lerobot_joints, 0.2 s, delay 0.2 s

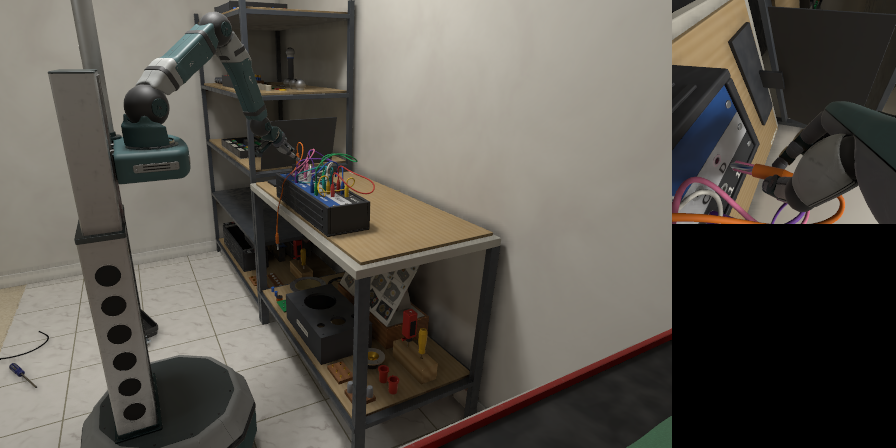R joints -32 47 109 -35 -59, 607 321 966, 72 -16 -68, 25 97 3, 1, tips 16 35 124, 16 57 125, 7 45 63. Torso joints 734. Base. Camera -4 -1337 1339, 40 85 -35, 90 -43 0
{"j1.pos": -32.3, "j2.pos": 46.6, "j3.pos": 109.4, "j4.pos": -34.6, "j5.pos": -59.3, "grip.pos": 1, "thumb_x.pos": 15.8, "thumb_y.pos": 34.8, "thumb_z.pos": 123.6, "index_x.pos": 16.2, "index_y.pos": 57.1, "index_z.pos": 125.1, "middle_x.pos": 6.7, "middle_y.pos": 45.0, "middle_z.pos": 62.5, "t1.pos": 734.4, "forward.pos": 0.0, "left.pos": 0.0, "turn_left.pos": 0.0}

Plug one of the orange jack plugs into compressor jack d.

{"j1.pos": -32.1, "j2.pos": 48.7, "j3.pos": 107.2, "j4.pos": -33.0, "j5.pos": -57.6, "grip.pos": 0, "thumb_x.pos": 17.5, "thumb_y.pos": 56.4, "thumb_z.pos": 115.4, "index_x.pos": 20.1, "index_y.pos": 35.9, "index_z.pos": 115.7, "middle_x.pos": 6.6, "middle_y.pos": 44.6, "middle_z.pos": 63.3, "t1.pos": 734.4, "forward.pos": -0.1, "left.pos": 0.0, "turn_left.pos": 0.0}
